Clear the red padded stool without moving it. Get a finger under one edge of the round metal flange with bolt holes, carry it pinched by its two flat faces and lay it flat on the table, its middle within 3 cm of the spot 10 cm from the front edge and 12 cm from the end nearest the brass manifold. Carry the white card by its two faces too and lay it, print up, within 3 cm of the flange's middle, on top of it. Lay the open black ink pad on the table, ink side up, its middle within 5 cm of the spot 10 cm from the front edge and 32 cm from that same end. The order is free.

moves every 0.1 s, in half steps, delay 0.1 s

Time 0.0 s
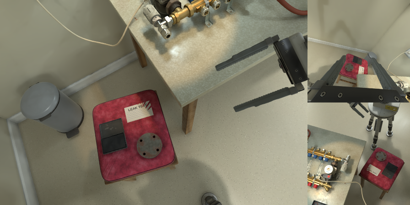C567 R529597295412543481466469589080e576532231

hold
R489510502498500499500
R473524503497500498500
R451544507495498494500
R433560508494498491500
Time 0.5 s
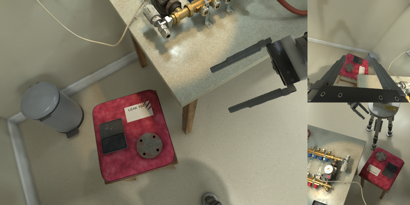C567 R524602295413544480465472589080e574533233

R419572510493500490500
R413578508493500490500
R411580507494500488500
R409582506494500488500
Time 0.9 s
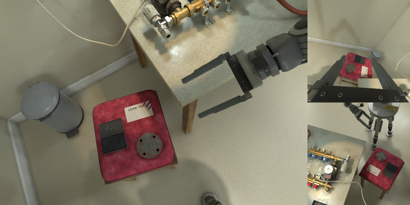C567 R508616297416549476462479590080e569537242

R412580506497502488500
R413582504495502489500
R416580501497502488500
R412582498497504488500
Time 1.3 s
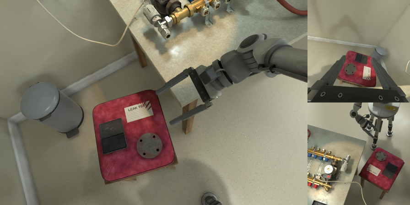C567 R490632298420555475461485591080e561544250

R414580497497504488500
R414582497495504489500
R416584496497504490500
R417584495498504489500
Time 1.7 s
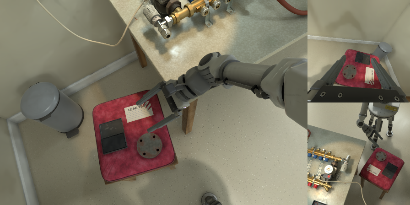C567 R473648297424560475462490592080e551552257

R419586493498504489500
R419586493498506489500
R421590493499506492500
R424588492499506492500
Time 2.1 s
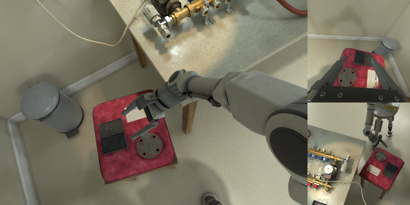C567 R458665295428565476464494593080e540563263

R430588491499506492500
R440580491500506493500
R455566494501506496500
R469546495500504497500
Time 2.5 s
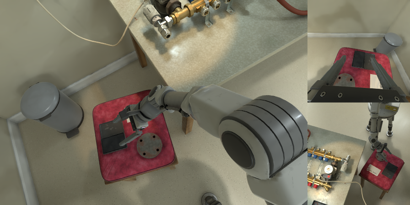C567 R446681294430568478467497594080e530575265

R475540497500504497500
R471550496500504497500
R464568496498506496500
R459582495498508496500
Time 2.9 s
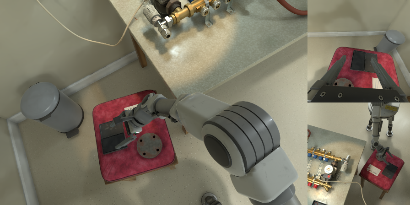C567 R440691293431569480470498595080e525583267

R463582493498508496500
R472564497
R484536498498504499500
R493516500
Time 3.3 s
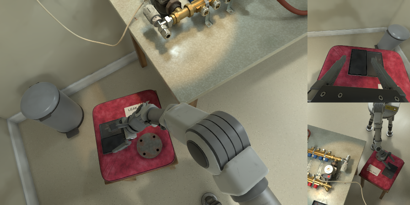C567 R434704292432570481473500596080e519594267

hold
hold
R500502500
R493518500
R486536499
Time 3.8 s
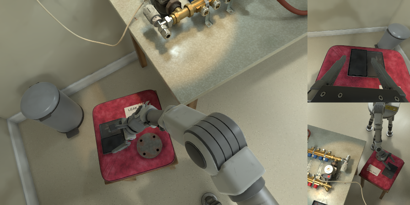C567 R434705292431571482474500597080e519596267

R485544497
R491540499
R496532499
R497528500
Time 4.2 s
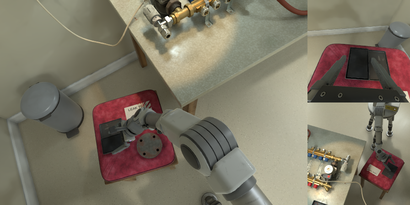C567 R431713291432571481474500597080e517603267

R500516500
hold
hold
R500500500500500500495
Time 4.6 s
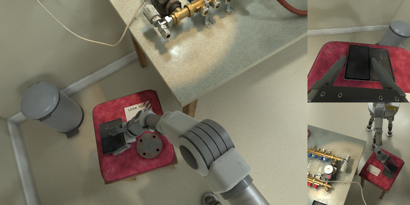C567 R431716292432571482474500597080e517605267

hold
R500500500500500500495
hold
R500500500500500500495
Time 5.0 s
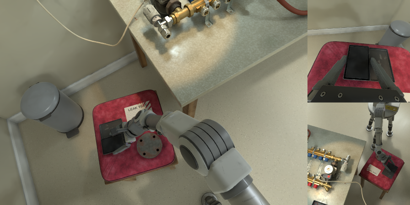C567 R431716292432571482474500597075e517605267

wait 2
R500478500
R503452502
R512422511500504500500
R524408518498508499500
R537396524498510499500
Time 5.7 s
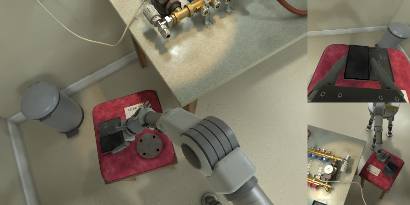C567 R433705293431571483476500597075e519593267

R546394528500512500500
R554396531500516500500
R557396531500516500500
R558396532500518500500
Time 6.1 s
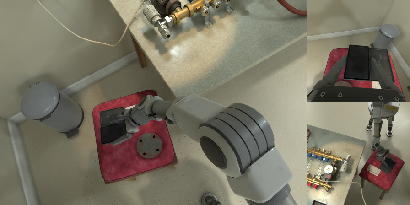C567 R442685298430571489485500599075e528574264

R563400533500518500500
R567404531500520500500
R573406533500522500500
R575408532500522500500
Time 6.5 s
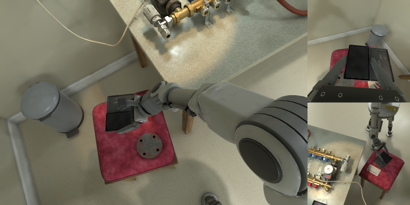C567 R454665305429571499498500600075e538557258

R577414533500522500500
R581422534500524500500
R581434534500524500500
R566452528500518500500
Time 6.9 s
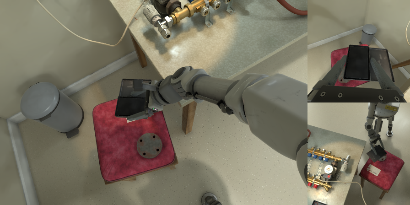C567 R470649311430571510514500599075e547546249

R551468522500514500500
R542478518500512500500
R546478521500514500500
R559478530500518500500
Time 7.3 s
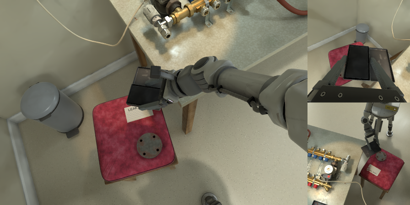C567 R480643316431571517524500597075e551542245

R567478534500520500500
R559482530500518500500
R545488523500514500500
R547492527500514500500
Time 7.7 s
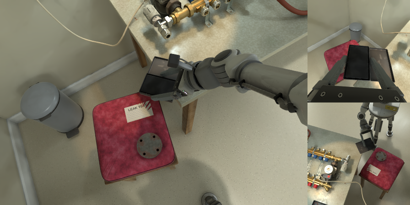C567 R491639322434570525536500593075e555539243

R562492537500518500500
R583492552500524500500
R596494562500528500500
R605498570501530498500
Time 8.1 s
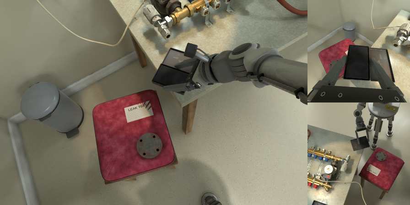C567 R504637330438571534548500588075e558539243

R602502574500532500500
R601508575500532500500
R603512576500532500500
R601516575501530498500
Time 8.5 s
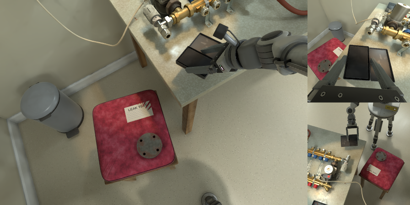C567 R525638344446571546565500576075e562542248

R598520576501530498500
R597526575500530500500
R596530572500530500500
R583532562502526501500
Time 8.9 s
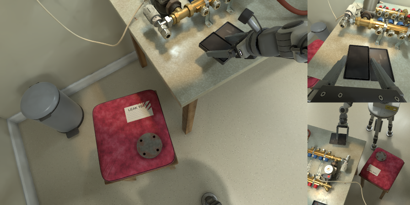C567 R544643359457571556579500561075e565549256

R569534552503522500500
R546540536501516498500
R526544522
R511540508500504500500
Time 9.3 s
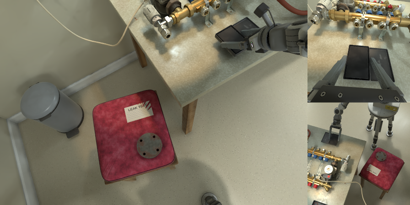C567 R556650368465571561587500550075e568555262

R503530502500502500510
R498514499500500500500
R498506499
hold
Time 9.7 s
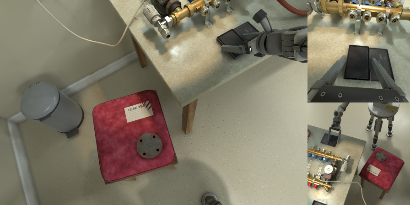C567 R557655369466571562587500549080e569557263

hold
hold
R500480500
R498460499
R489448495501498498500
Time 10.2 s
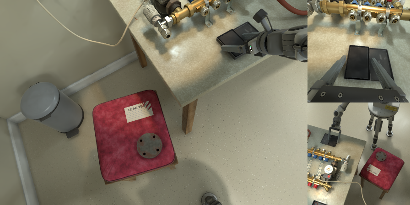C567 R557651369465571562587500549080e569555262

R475454490502494494500
R450462481503490490500
R428470473503486485500
R414478465504482481500
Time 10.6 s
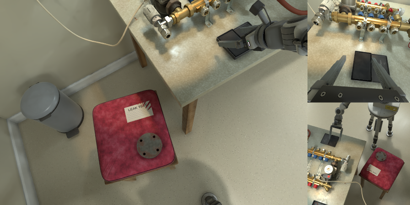C567 R548644366466572561584494554080e563550257

R412480461504480481460
R429486469503484485460
R448492477503490490460
R455496480503492490469
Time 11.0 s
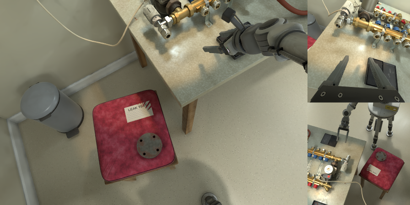C567 R534641359467574559576484562048e556545251

R446496476503488490500
R426498466505484486500
R410504457507480483500
R396506450510478480500
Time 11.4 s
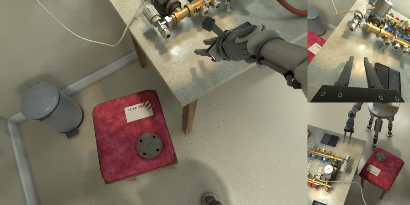C567 R521640353468575559568475569032e550543247

R395512447511478478500
R397522445511478478500
R401532446512480477500
R410540447512480477500
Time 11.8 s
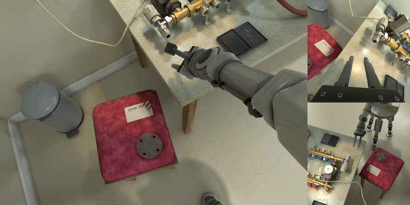C567 R501644342471575560552460575032e541542242

R422542454511482478500
R446536466507486483500
R459528475507490487500
R468528479505492489500
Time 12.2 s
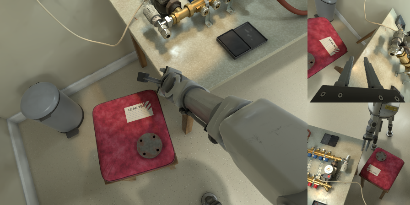C567 R489651335474574562539450577032e533544241

R464538474507490487500
R454558464508486481500
R449576458509482477500
R445590453510480475500
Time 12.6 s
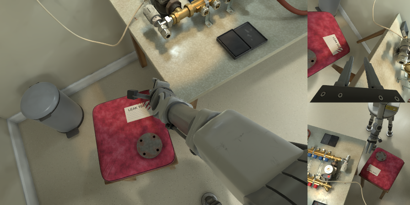C567 R480662329477574564526442577032e526550243

R456590456509482477500
R465580463507484480500
R474564471506488485500
R482548480505490489500
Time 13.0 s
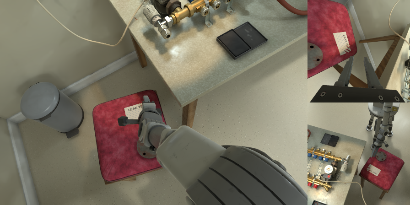C567 R473677321480573565509435575032e516559245

R487544481504492491500
R484556478504490488500
R481576472506486485500
R480590466508482481500
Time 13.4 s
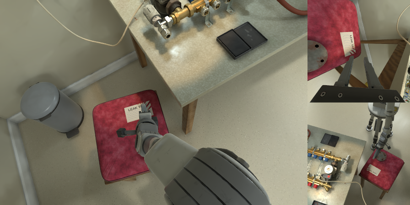C567 R470689317481572566498432573032e510567246

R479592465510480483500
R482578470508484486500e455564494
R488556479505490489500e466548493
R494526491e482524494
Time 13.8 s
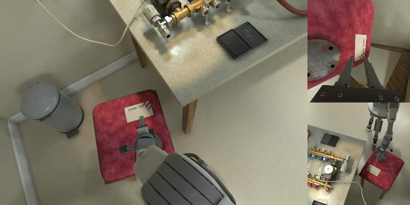C567 R466704311481571568483429569032e502579246

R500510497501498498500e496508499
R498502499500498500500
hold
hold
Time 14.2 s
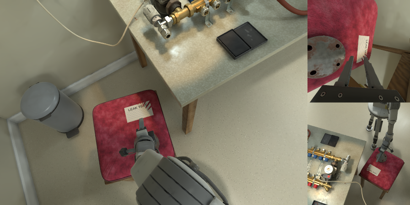C567 R466705311481570568482429568032e501581246

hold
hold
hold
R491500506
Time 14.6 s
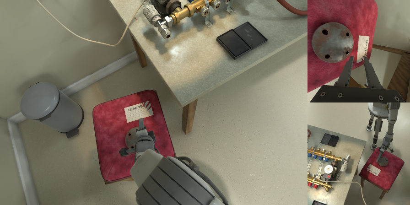C567 R466705311481571568482429568032e501581246

R480500510
R475500514
R479500512
R487498508
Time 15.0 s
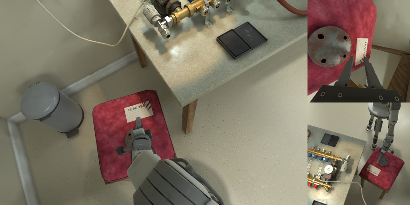C567 R462705313481571568482429568032e499582245

hold
hold
hold
R488500506
R478500514
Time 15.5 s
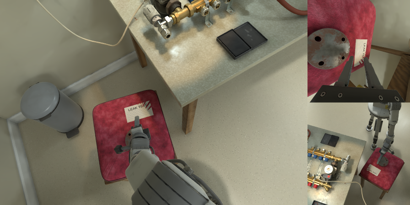C567 R461705313481571568482429568032e499583244

R467502518
R464500519
R469500515
R477498511
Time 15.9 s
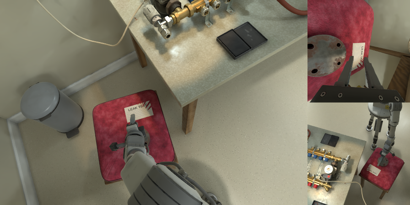C567 R455705316481571568482429568032e496586242

R488500506
hold
hold
hold
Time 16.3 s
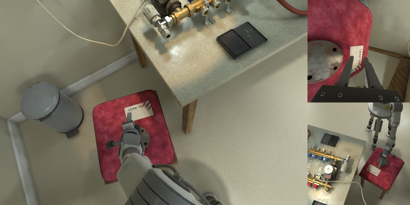C567 R453705317481571568482429568032e495587242

R496500499500492500500
R489500495500484500500
R483500493500474500500
R475500487500466500500
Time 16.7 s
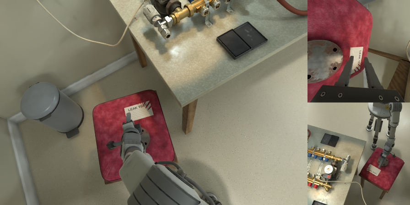C567 R451705317475571566475429566032e498586245

R474500488500460500500
R472498485500460500500
R473498486500462500500
R475504487499468502500
